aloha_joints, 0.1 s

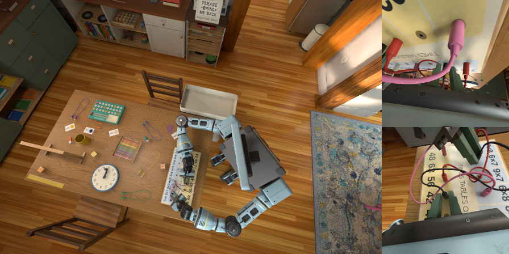R joints 108 49 -93 120 -125 42 28, 513 -85 67, 41 56 -72, 81 -58 1, 18. L joints 107 13 -83 65 97 -48 148, 648 -62 67, 18 -67 -72, 97 26 0, 22. Torso joints 332. Base. Camera 534 -72 1417, -21 -28 -94, -85 52 4
[1.873, 0.230, -1.455, 1.138, 1.699, -0.833, 2.577, 0.20, 1.880, 0.855, -1.624, 2.103, -2.182, 0.735, 0.485, 0.16, 0.332, 0.000, 0.000, 0.000]

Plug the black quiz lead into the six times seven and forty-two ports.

[1.873, 0.230, -1.455, 1.139, 1.699, -0.832, 2.577, 0.20, 1.881, 0.855, -1.624, 2.103, -2.182, 0.735, 0.485, 0.22, 0.332, 0.000, 0.000, 0.000]
